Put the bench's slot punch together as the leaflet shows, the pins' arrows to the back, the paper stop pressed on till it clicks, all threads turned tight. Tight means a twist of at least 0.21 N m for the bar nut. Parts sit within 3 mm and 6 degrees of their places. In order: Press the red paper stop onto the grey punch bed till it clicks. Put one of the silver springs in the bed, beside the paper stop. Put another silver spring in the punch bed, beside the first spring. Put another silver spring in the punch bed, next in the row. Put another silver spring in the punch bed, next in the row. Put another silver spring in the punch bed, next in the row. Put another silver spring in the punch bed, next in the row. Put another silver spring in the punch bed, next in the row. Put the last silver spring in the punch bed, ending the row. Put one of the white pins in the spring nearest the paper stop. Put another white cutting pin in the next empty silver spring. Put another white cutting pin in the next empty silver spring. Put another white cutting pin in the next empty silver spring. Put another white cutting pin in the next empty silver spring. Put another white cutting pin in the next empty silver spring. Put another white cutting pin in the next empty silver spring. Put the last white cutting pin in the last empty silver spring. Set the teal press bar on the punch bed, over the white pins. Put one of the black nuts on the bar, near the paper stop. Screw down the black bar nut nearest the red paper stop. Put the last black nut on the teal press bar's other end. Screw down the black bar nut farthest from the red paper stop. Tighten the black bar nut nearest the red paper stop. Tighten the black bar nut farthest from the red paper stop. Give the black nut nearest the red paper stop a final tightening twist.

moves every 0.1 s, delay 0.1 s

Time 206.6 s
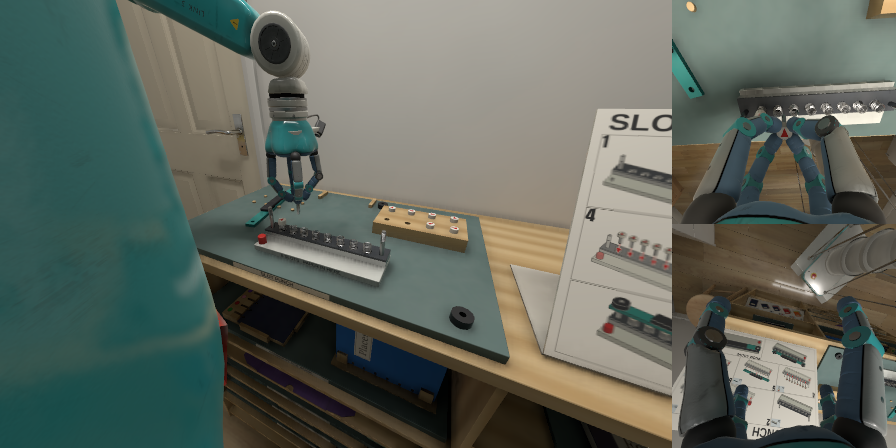C528 R588487239500600500443500582126t500427623i572500623m500572623r428500623e594420169 L479538348500600500594500533012t500513622i512500622m500488622r488500622e414452347 E555528

L496512499
L500504500
hold
hold
L499504500
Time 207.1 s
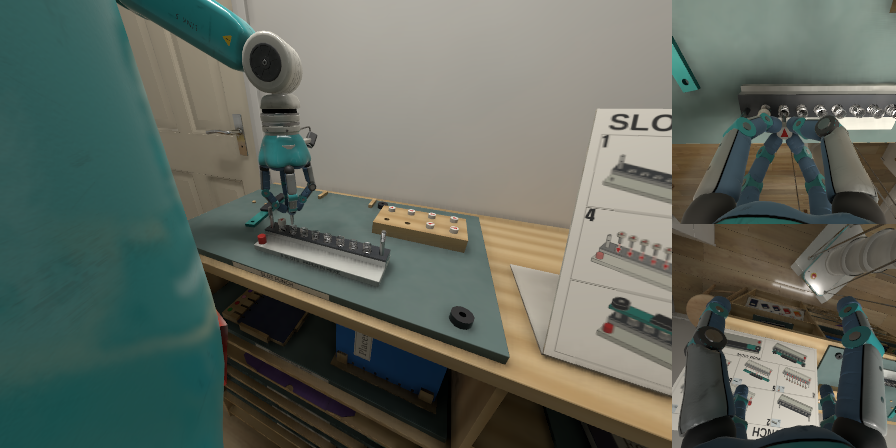C528 R588487239500600500443500582126t500427623i572500623m500572623r428500623e593420169 L478542348500600499594500534012t500513622i512500622m500488622r488500622e415453348 E555528

L498510500
L498512499
L500510499
L500507500
L499504500
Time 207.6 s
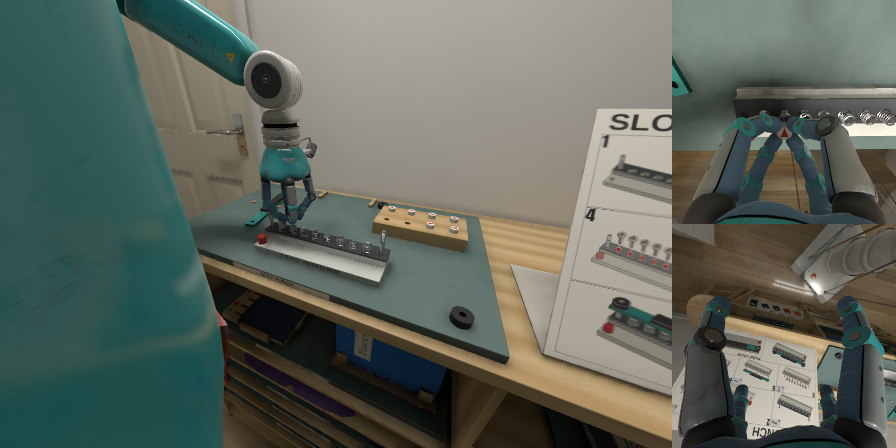C528 R588487239500600500443500582126t500427623i572500623m500572623r428500623e593420169 L477547348500600499594500534012t500513622i512500622m500488622r488500622e416455349 E555528

L499504500
L500505499
hold
hold
hold
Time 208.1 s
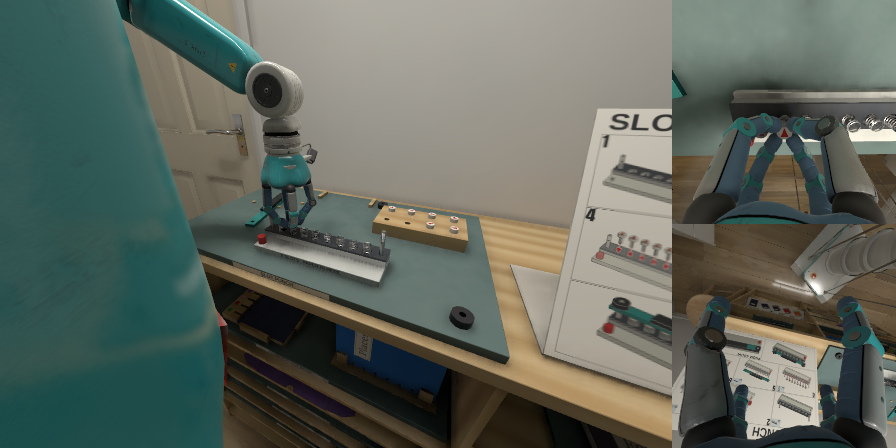C528 R588487239500600500443500582126t500427623i572500623m500572623r428500623e593420169 L478549348500600499594500534012t500513622i512500622m500488622r488500622e417457350 E555528

Lt500497499i493500497m500506498r507500497
Lt500499499i498500499m500502499r502500499
Lt500501500i501500500m500499500r499500500
Lt500502500i502500500m500498500r498500500
Lt500503500i503500500m500497500r497500500
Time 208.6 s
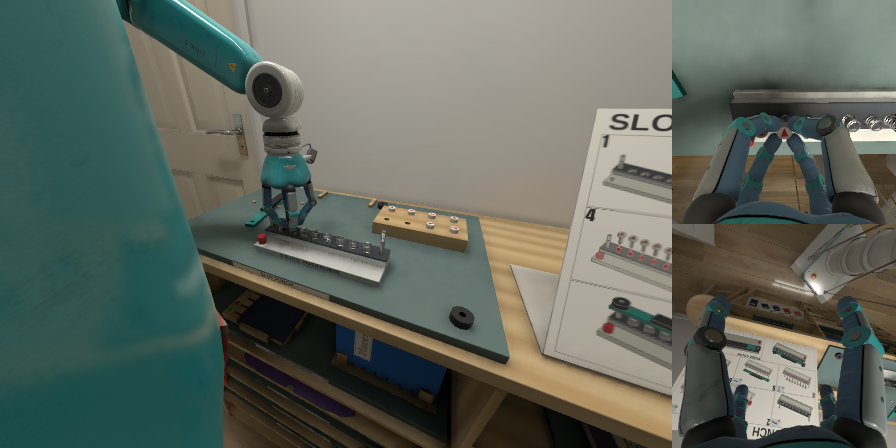C528 R588487239500600500443500582126t500427623i572500623m500572623r428500623e593420169 L478549348500600499594500534015t500515622i514500623m500487622r486500623e417457350 E555528

Lt500503500i503500500m500497500r497500500
Li504500500m500497500r497500500
Lt500502500m500496500r497500500
Lt500502501i503500501m500497501r497500501
Lm500497501
L500497500
L506488501i501500500r499500500
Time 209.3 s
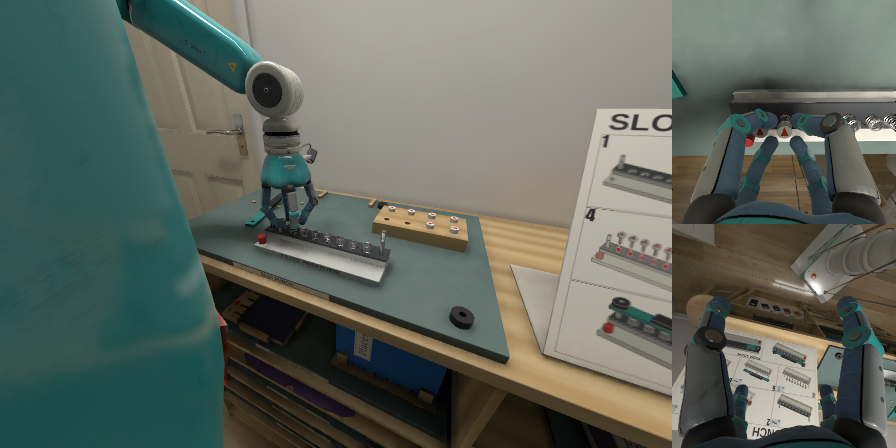C528 R588487239500600500443500582126t500427623i572500623m500572623r428500623e593420169 L478549348500600499594500534024t500519623i519500623m500482623r481500623e417456350 E555528

L515480501500499500500
L533484502500495500500
L549493504500491501500
L557499505500488501500e549525522
L559499505500486500500e553522517
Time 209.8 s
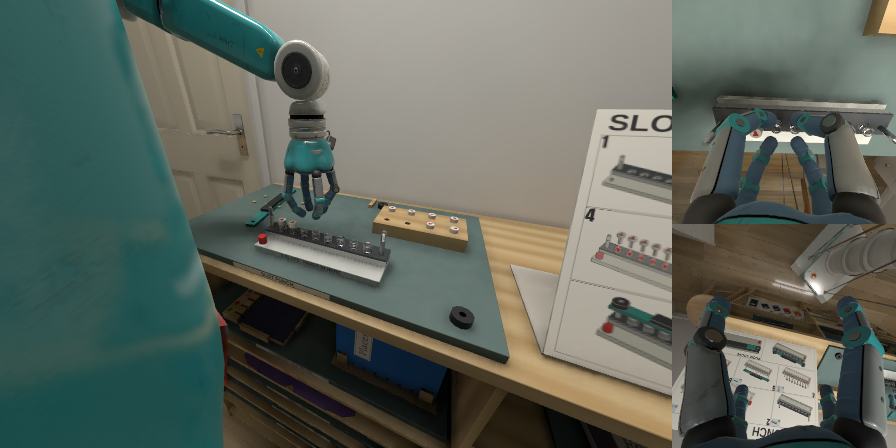C528 R588487239500600500443500582126t500427623i572500623m500572623r428500623e593420169 L494544350499600499591501542025t500519623i520500623m500481623r481500623e431464357 E555528

L559498504500484500500
L558499504500484500500
L559498505500485499500
L557499505500485500500
L556499504501487500500
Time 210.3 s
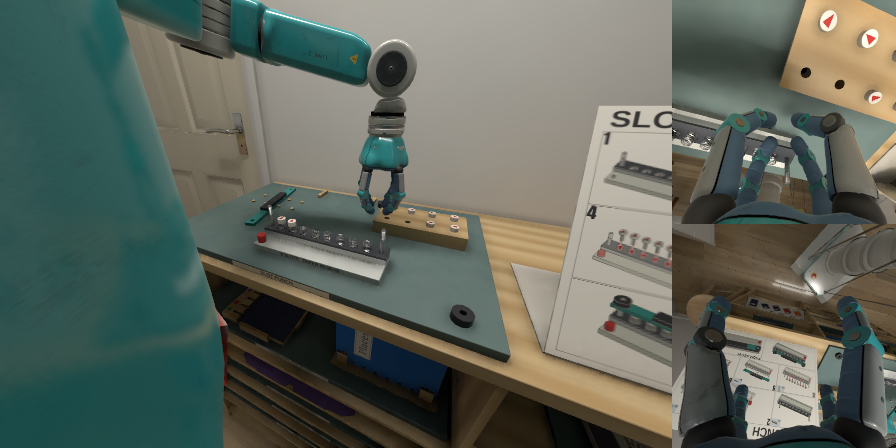C528 R588487239500600500443500582126t500427623i572500623m500572623r428500623e593420168 L526543352499600498575502566025t500519623i520500623m500481623r481500623e459473360 E555528

L553500504501489500500
L541505503501493499500
L525510502500496499500
L511508501
hold
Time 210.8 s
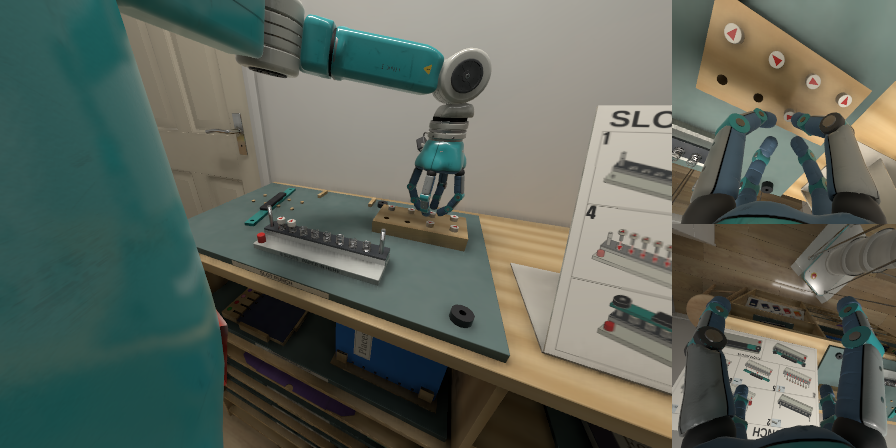C528 R588487239500600500443500582126t500427623i572500623m500572623r428500623e593420168 L547547354499600498564502577025t500519623i520500623m500481623r481500623e477478356 E555528

hold
hold
L499506500501501500500
L499513500
L499514499501501500500
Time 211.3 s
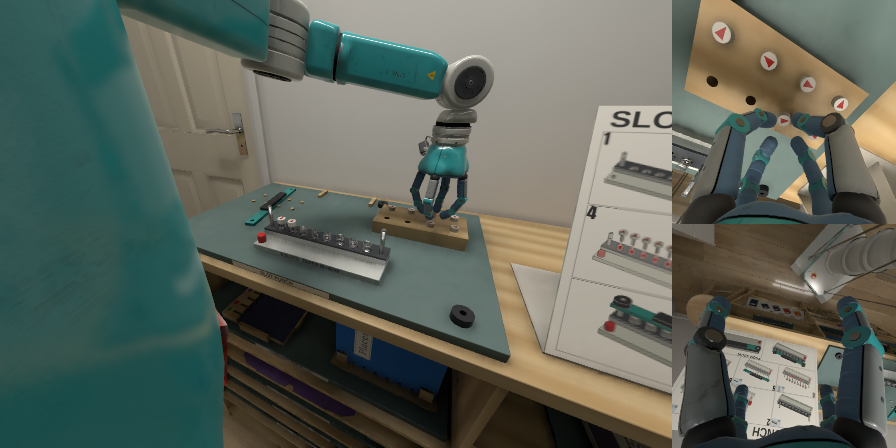C528 R588487239500600500443500582126t500427623i572500623m500572623r428500623e593420168 L548548354499600499565501576025t500519623i520500623m500481623r481500623e478479356 E555528

L499511500
L499506500
hold
L500500499
Lt500501500
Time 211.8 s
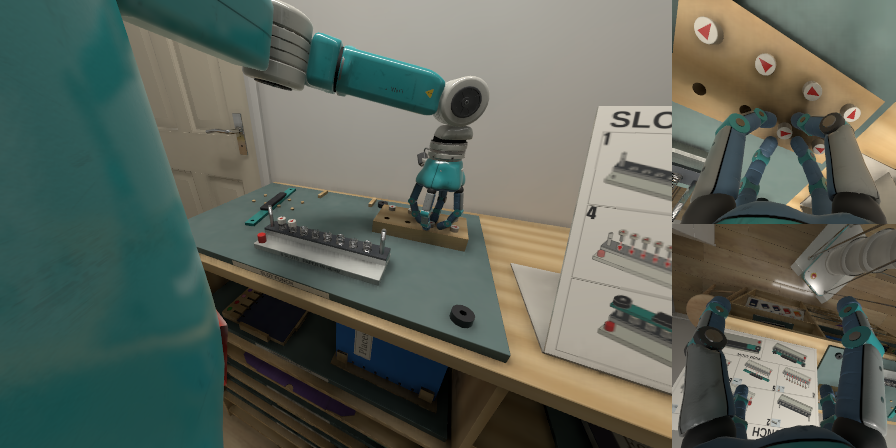C528 R588487239500600500443500582126t500427623i572500623m500572623r428500623e593420169 L548553354499600500565501576025t500519623i520500623m500481623r481500623e478481356 E555528

Lt500496500i496500500m500504500r504500500
Lt500495500i495500500m500505500
Lt500495500r505500500
Lt500495500i495500500m500505500r505500500
Lt500495500i495500500m500505500r505500500
Lt500499500i498500500m500502500r502500500
